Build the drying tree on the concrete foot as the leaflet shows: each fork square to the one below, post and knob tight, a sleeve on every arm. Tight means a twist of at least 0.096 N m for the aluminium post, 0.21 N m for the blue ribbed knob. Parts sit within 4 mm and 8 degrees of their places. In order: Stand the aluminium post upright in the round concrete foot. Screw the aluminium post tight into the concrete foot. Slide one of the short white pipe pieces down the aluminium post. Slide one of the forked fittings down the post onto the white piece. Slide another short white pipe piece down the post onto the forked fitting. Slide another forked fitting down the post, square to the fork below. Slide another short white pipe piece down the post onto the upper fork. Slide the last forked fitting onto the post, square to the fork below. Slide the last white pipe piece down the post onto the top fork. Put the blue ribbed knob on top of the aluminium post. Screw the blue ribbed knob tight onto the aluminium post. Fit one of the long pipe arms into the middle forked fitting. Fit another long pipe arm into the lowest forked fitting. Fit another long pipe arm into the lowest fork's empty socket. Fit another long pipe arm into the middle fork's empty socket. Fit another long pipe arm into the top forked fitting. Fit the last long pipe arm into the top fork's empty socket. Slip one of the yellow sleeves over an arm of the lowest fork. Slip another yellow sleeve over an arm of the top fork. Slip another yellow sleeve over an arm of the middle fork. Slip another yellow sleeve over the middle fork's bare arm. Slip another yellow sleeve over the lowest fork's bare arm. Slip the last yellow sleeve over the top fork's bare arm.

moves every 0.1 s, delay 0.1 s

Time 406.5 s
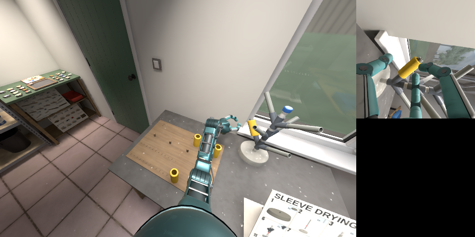C543 R585634382588512547524405479048t500436653i514508652m486508653e519633292 E508543

R440503525480475481500
R441502525481476482500
R441502525482475482500
R442502524483475482500
R445503520484477483500
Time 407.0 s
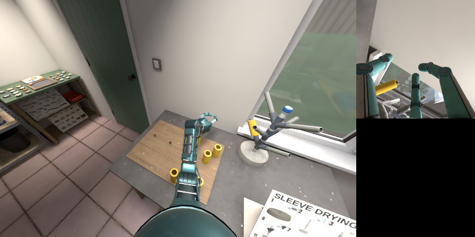C543 R551635397560508579489402518048t500436653i514508652m486508653e508635292 E508543

R451505515486479484500
R464506509491484488500
R477505504495491493500
R489503502497496497500
hold
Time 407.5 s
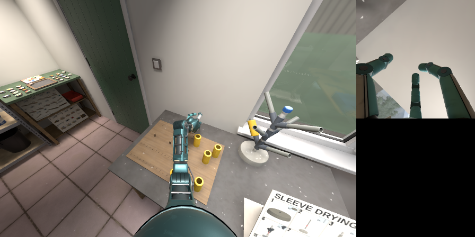C543 R533638402541513590465411528048t500436653i514508652m486508653e503636292 E508543

hold
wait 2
R500499499
R500496500e500496499
R500490500e500490500
R500482500e500484500
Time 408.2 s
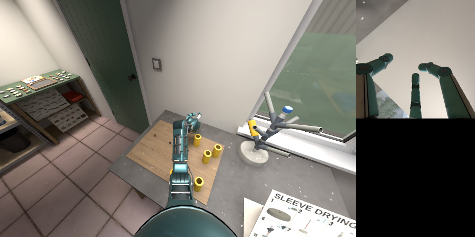C543 R533638402541513590465411528048t500436653i514508652m486508653e503635292 E508543

R500477500e500480501
R500475500e500478501
R500477500e500479500
R500479500e500480500
R500480500e500481499
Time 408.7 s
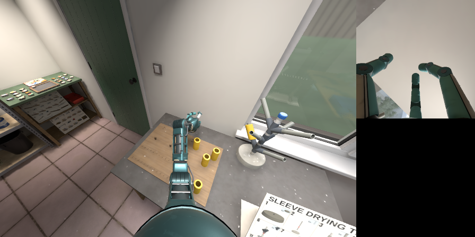C543 R533636402541513590465410528048t500436653i514508652m486508653e503634293 E508543

R500481500e500481499
R500482500e500481499
R500482500e500481499
R500480500e500481499
R500481500e500481499
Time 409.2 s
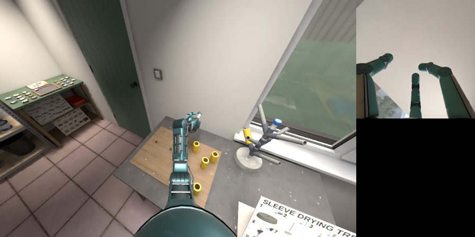C543 R533636402541513590465410528048t500436653i514508652m486508653e503634292 E508543

R500485500e500481498
R500491500e500486497
hold
hold
hold
